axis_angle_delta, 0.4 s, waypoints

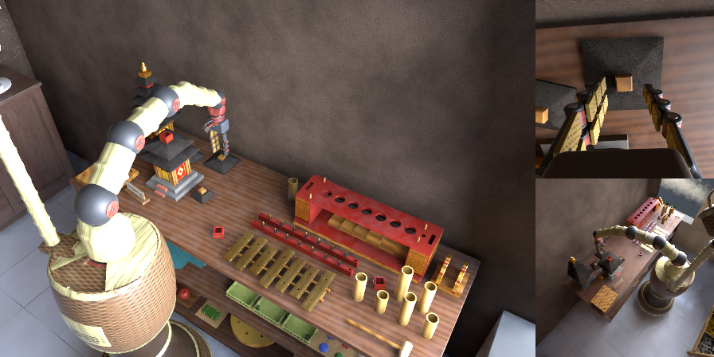R 820 3 84, -1 0 -100, -24 -97 0, 51. Base. Camera -657 -854 1422, 68 29 -67, 37 -93 -2

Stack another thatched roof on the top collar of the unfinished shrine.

position: 0.1 0.1 -3.2; rotation: -0.15 -0.99 0.00 0.2; gripper: 4.4
base: 0.0 0.0 0.0
